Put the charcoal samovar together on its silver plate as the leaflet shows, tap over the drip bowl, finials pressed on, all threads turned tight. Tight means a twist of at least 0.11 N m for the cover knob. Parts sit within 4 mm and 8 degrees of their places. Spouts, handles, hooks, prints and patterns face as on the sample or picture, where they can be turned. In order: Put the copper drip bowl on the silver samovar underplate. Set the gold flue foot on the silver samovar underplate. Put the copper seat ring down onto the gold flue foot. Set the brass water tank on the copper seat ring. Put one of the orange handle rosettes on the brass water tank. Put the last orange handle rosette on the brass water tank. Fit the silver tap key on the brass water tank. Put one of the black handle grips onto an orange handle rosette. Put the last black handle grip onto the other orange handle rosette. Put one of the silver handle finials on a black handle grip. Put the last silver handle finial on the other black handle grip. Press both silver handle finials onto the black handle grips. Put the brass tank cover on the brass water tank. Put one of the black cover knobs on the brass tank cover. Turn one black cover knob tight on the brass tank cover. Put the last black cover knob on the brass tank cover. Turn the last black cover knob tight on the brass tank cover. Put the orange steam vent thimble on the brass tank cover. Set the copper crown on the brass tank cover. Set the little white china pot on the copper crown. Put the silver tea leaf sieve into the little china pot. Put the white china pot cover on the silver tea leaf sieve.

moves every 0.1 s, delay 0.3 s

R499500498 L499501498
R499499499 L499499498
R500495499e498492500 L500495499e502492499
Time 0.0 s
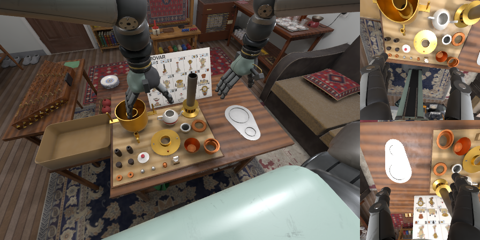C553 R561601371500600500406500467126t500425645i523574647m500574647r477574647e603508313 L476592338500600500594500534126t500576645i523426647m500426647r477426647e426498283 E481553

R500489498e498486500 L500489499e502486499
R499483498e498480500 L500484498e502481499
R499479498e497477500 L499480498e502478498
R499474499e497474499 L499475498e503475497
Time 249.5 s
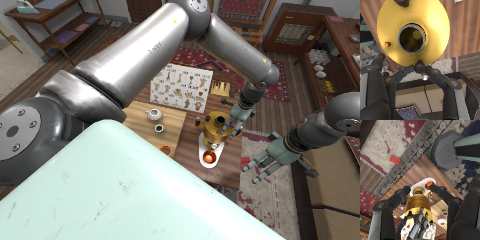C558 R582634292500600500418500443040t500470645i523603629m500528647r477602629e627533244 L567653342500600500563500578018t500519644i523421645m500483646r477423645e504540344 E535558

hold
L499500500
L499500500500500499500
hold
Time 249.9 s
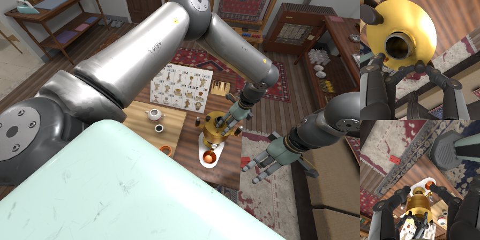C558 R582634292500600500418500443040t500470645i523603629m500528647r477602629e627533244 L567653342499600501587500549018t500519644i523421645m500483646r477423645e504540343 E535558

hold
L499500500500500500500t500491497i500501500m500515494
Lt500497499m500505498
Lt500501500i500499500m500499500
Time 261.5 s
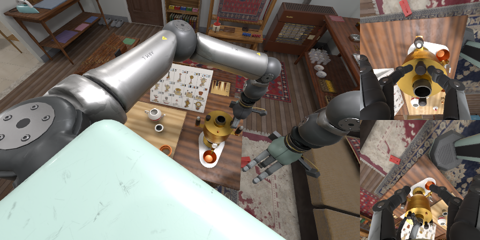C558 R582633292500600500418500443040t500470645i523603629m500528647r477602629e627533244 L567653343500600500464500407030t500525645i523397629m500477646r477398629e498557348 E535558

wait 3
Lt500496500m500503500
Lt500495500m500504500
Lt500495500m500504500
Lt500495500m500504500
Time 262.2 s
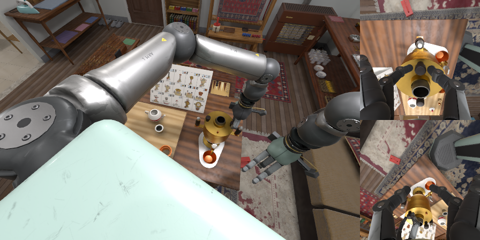C558 R582634292500600500418500443040t500470645i523603629m500528647r477602629e627533244 L567653343500600500466500406030t500525645i523397629m500477646r477398629e498558348 E535558

Lt500500499m500504500
Lt500501500m500504500
Lt500496499m500504499r500500501
L498501500t500490497i500503502m500511496r500503503
Lt500485495i500506505m500517493r500506505
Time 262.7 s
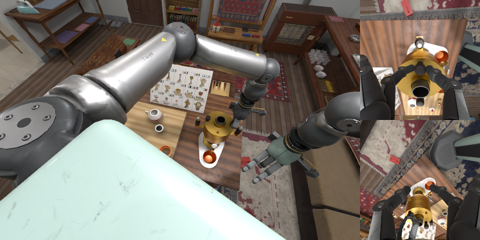C558 R582634292500600500418500443040t500470645i523603629m500528647r477602629e627533244 L567653343500600500466500406022t500522645i523397629m500482647r477398629e498558348 E535558

Li500506505m500518492r500506505
L498500500500507500500t500486495i500506505r500506505
L498500500500519500500i500506505r500506505
L498501500500532500500i500507505r500507505
L498501500500542500500i500507505r500507505
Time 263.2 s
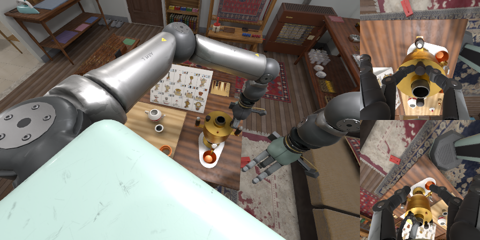C558 R582634292500600500418500443040t500470645i523603629m500528647r477602629e627533244 L567653343500600500466500406018t500520645i523402633m500483646r477402633e498558348 E535558

L498500499500548500500e506481498
L498501499500549500500i500504502r500505503
L498501500500550500500i500501501r500503502
L498500500500550500500i500501500
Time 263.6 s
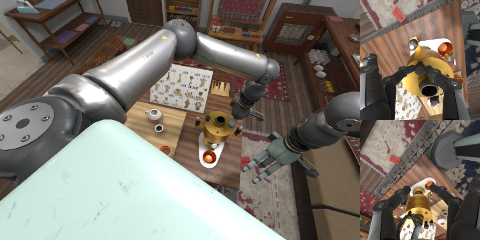C558 R582634292500600500418500443040t500470645i523603629m500528647r477602629e627533244 L567653343500600500429500430018t500520645i523410639m500483646r477410639e498556348 E535558

L498501500500549500500i500502501r500502501e505481497
L498501500500549500500i500502501m500519492r500501500
L497501500500550500500i500503502
L497501500500550500500i500503502r500502501e506481494
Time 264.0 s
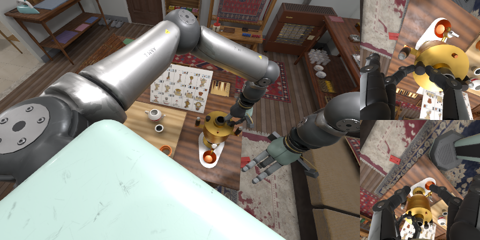C558 R582634292500600500418500443040t500470645i523603629m500528647r477602629e627533244 L567653343500600500400500498018t500519645i523413641m500483646r477413642e500550347 E535558

L497501500500550500500i500502501r500504502
L498501500500550500500
L498501500500549500500e502490497
L498501501500550500500e499496500
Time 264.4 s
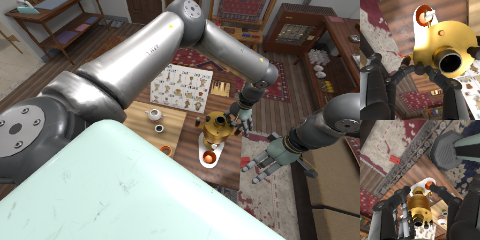C558 R582635292500600500418500443040t500470645i523603629m500528647r477602629e627534244 L567654343500600500426500567018t500519645i523416643m500483646r477415642e502544345 E535558

L498501501500549500500i500501500r500502501e498498501
L498501501500549500500e502496498
L498501501500549500500i500502501e502496498
L498501501500549500500i500503501e502496498
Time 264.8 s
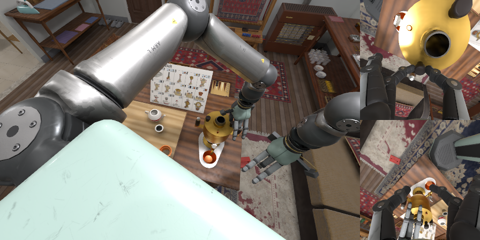C558 R582634292500600500418500443040t500470645i523603629m500528647r477602629e627533244 L567654343500600500493500600018t500519645i523417643m500483646r477419644e503541344 E535558

L499501501500545500500e501498499
L499501501500538500500
L498501500500525499500i500502501r500501500
L498501500
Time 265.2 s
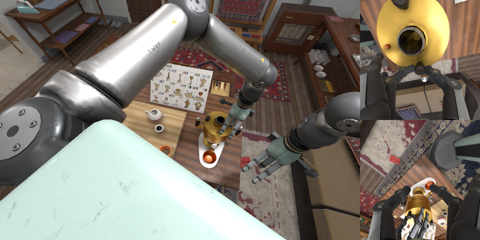C558 R582634292500600500418500443040t500470645i523603629m500528647r477602629e627533244 L566654343500600500562500578018t500519645i523419644m500483646r477420645e503541344 E535558

L498501500500502500500
Lr500501500
hold
Lt500493498m500510497
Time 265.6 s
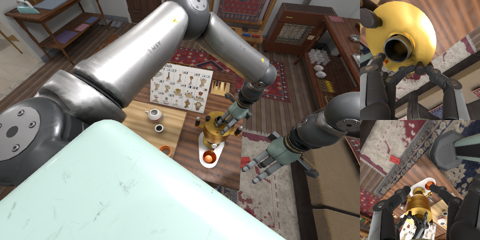C558 R582634292500600500418500443040t500470645i523603629m500528647r477602629e627533244 L567653344500600500587500549018t500519645i523422645m500483646r477421645e503540344 E535558

Lt500501500m500501500r500499500
Lm500499500
hold
Lt500500499m500499500
Lt500501500m500499500
Lt500504500m500496500
Lm500497500
Li500498499r500499499
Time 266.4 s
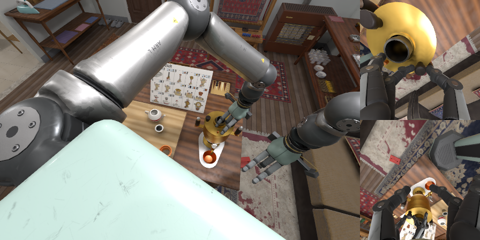C558 R582634292500600500418500443040t500470645i523603629m500528647r477602629e627533244 L566653344500600500587500548023t500522645i523423645m500481646r477421645e504540344 E535558

Lt500501500i500487493m500498500r500488493
L499499500500493500500i500484491r500486492
L499497499500481500500i500484490r500486492
L500496499500469500500i500487491r500488492
L499496500500458500500i500490492r500490492
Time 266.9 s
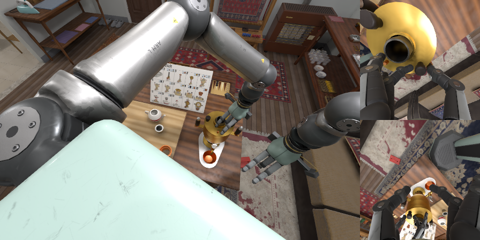C558 R582634292500600500418500443040t500470645i523603629m500528647r477602629e627533244 L566654344500600500588500548029t500525645i523419644m500478646r477418643e504540344 E535558

L499496500501452500500
L499498499500451500500r500497497
L500499500500450499500i500498498r500496496
L500500500500450500500r500496496e498508502
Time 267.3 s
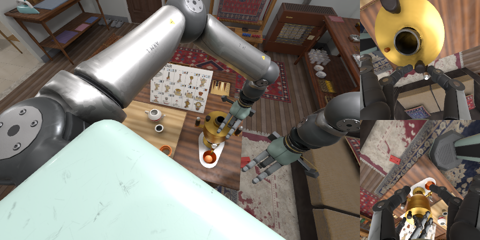C558 R582634292500600500418500443040t500470645i523603629m500528647r477602629e627533244 L567652343500600500558500582030t500525645i523401632m500477647r477401632e502543346 E535558

L499501499500451500500
L499501499500450500500
L499501500500451500500e501500500
L499500500500450500500
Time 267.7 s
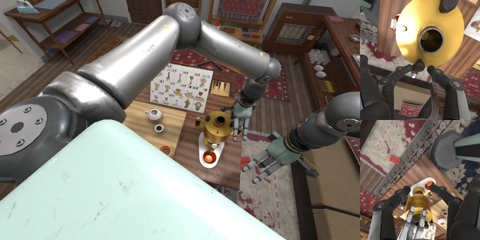C558 R582634292500600500418500443040t500470645i523603629m500528647r477602629e627533244 L567651343500600500487500599030t500525645i523398629m500477647r477401632e500548347 E535558

L500500499501450500500e503496499
L499502500500449500500e502497500
Re501496496 L499500500500451499500e501494499
L498500500500451500500e501497500
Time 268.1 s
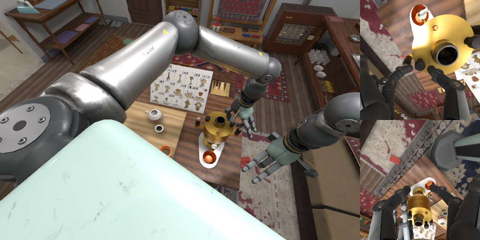C558 R582635292500600500418500443040t500470645i523603629m500528647r477602629e627534244 L567651343500600500423500564030t500525645i523398629m500477647r477401633e499552348 E535558

L498501500500450500500e502495499
L499502499500450499500
L499502499500451499500e498504501
L498505500500451500500
